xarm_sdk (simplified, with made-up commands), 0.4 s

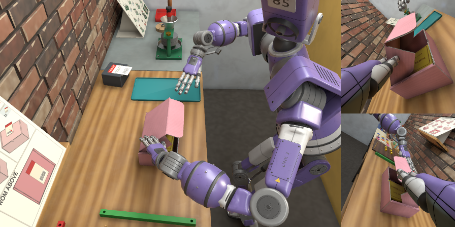R 357 -208 941, 11 15 -98, 38 91 18, 29, tips 56 104 74, 27 143 97, 5 153 102, -17 145 98. L 495 171 873, 30 -14 -94, -33 91 -24, 30, tips 55 -104 75, 27 -145 95, 4 -153 102, -18 -145 97. Base. Camera 395 828 1752, 4 -73 -69, -100 -4 -1
right.set_servo_cartesian([356.9, -208.1, 941.2, 169.6, 2.4, 156.6])
right.set_gripper_position(260)
right.move_thumb(55.6, 103.8, 74.0)
right.move_index(26.6, 142.9, 97.1)
right.move_middle(4.7, 153.4, 102.1)
right.move_ring(-17.3, 144.6, 97.8)
left.set_servo_cartesian([494.9, 170.8, 872.8, -165.7, 13.1, -156.7])
left.set_gripper_position(267)
left.move_thumb(54.8, -104.0, 74.9)
left.move_index(26.9, -145.2, 94.6)
left.move_middle(3.9, -153.0, 102.0)
left.move_ring(-17.7, -144.6, 97.4)
base.move(0.0, 0.0, 0.0)

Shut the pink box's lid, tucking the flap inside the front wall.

right.set_servo_cartesian([338.2, -112.9, 943.6, 170.0, -0.2, 156.8])
right.set_gripper_position(256)
right.move_thumb(55.1, 103.9, 74.1)
right.move_index(26.9, 142.2, 97.4)
right.move_middle(4.4, 152.5, 102.9)
right.move_ring(-17.8, 143.7, 98.4)
left.set_servo_cartesian([494.8, 171.3, 870.8, -166.3, 13.2, -156.8])
left.set_gripper_position(232)
left.move_thumb(53.0, -105.1, 74.4)
left.move_index(28.3, -139.4, 100.9)
left.move_ring(-18.1, -144.4, 97.0)
